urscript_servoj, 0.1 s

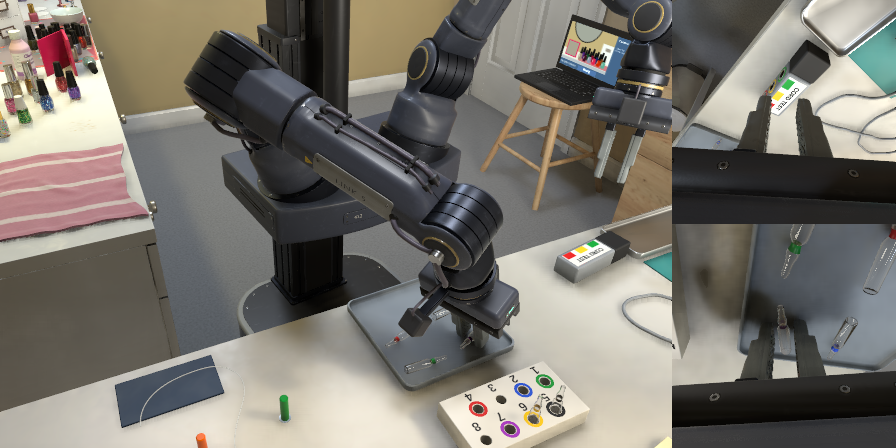R joints 21 52 36 71 -29 70 -87, 567 -167 20, -8 34 -94, -97 -24 -1, 17. L joints -12 22 -10 93 1 56 -61, 505 165 132, 16 -31 -94, 88 47 0, 22. Torso joints 355. Camera 911 -607 558, -69 45 -57, 54 84 1
servoj([0.3611, 0.9027, 0.6214, 1.2414, -0.5010, 1.2282, -1.5195]) # right
rq_move(216) # right
servoj([-0.2098, 0.3779, -0.1666, 1.6221, 0.0240, 0.9854, -1.0660]) # left
rq_move(204) # left
set_torso([0.355])

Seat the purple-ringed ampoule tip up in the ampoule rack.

servoj([0.3606, 0.9027, 0.6214, 1.2406, -0.5005, 1.2293, -1.5192]) # right
rq_move(227) # right
